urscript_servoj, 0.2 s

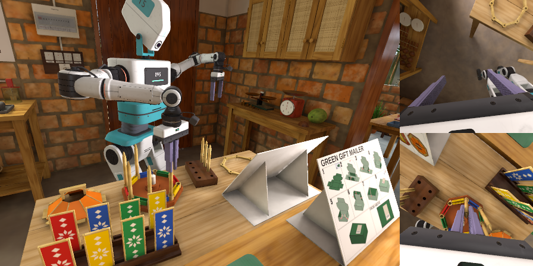R joints 94 61 -98 92 -88 86 39, 483 -366 163, 0 0 -100, -15 -99 0, 13. L joints -15 109 30 117 -68 94 -145, 349 375 300, 0 0 -100, 0 -100 0, 128. Torso joints 369. Base. Camera 837 -899 538, -40 85 -35, 90 44 6
servoj([1.6453, 1.0643, -1.7085, 1.6085, -1.5367, 1.5010, 0.6880]) # right
rq_move(230) # right
servoj([-0.2624, 1.8938, 0.5190, 2.0476, -1.1829, 1.6333, -2.5272]) # left
rq_move(0) # left
set_torso([0.369])
set_base([0.000, 0.000, 0.0000])

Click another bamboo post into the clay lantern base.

servoj([1.6339, 1.0647, -1.7111, 1.6083, -1.5412, 1.4881, 0.6869]) # right
rq_move(254) # right
servoj([-0.2615, 1.8928, 0.5189, 2.0481, -1.1831, 1.6341, -2.5270]) # left
set_base([0.000, 0.000, 0.0001])
